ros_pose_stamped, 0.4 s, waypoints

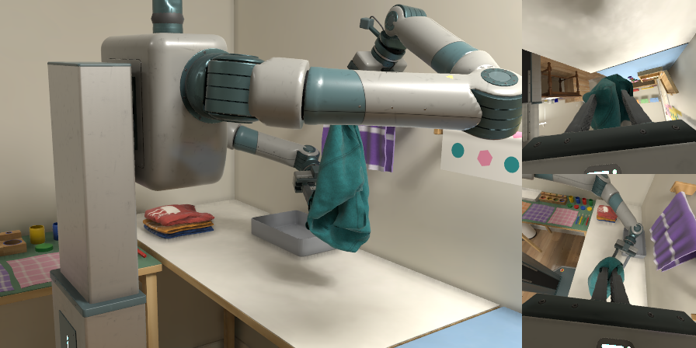R 500 -59 499, 0 65 -76, 100 0 0, 8. L 544 53 214, -35 -85 -40, 92 -39 0, 60. Base. Camera -462 -1117 631, 54 81 -20, 83 -55 1
right_pose: {position: {x: 0.4996, y: -0.0593, z: 0.4995}, orientation: {x: -0.664, y: -0.664, z: -0.243, w: 0.244}}
right_gripper: {position: 0.0076}
left_pose: {position: {x: 0.5439, y: 0.0535, z: 0.2140}, orientation: {x: 0.698, y: 0.462, z: -0.455, w: 0.305}}
left_gripper: {position: 0.0602}
base: {forward: 0.0000, left: 0.0000, turn_left: 0.000}

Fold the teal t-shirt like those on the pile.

right_pose: {position: {x: 0.4994, y: -0.0591, z: 0.4998}, orientation: {x: -0.664, y: -0.664, z: -0.243, w: 0.243}}
right_gripper: {position: 0.0061}
left_pose: {position: {x: 0.5431, y: 0.0536, z: 0.2135}, orientation: {x: 0.697, y: 0.463, z: -0.455, w: 0.305}}
